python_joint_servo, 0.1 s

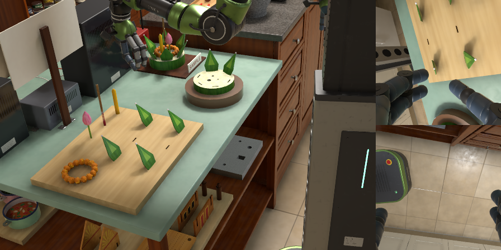R joints -28 45 35 19 -116 31, 563 71 188, 0 0 -100, 100 0 0, 126, tips 0 -75 146, 12 74 147, -12 74 147. L joints 71 19 87 1 -97 159, 199 657 233, -36 -37 -86, 53 67 -52, 26, tips 0 22 145, 12 -21 147, -12 -21 147. Torso joints 804. Base. Camera -1114 174 896, 81 21 -55, 20 -98 -7
right.servo_j([-0.484, 0.787, 0.614, 0.338, -2.017, 0.533])
right.gripper.move(0.126)
right.move_thumb(0.000, -0.075, 0.146)
right.move_index(0.012, 0.074, 0.147)
right.move_middle(-0.012, 0.074, 0.147)
left.servo_j([1.243, 0.328, 1.527, 0.013, -1.690, 2.774])
left.gripper.move(0.026)
left.move_thumb(0.000, 0.022, 0.145)
left.move_index(0.012, -0.021, 0.147)
left.move_middle(-0.012, -0.021, 0.147)
torso.move(0.804)
base.move(0.000, 0.000, 0.000)

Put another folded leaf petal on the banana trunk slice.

left.servo_j([1.416, 0.371, 1.463, -0.002, -1.656, 2.727])
left.move_thumb(0.000, 0.023, 0.145)
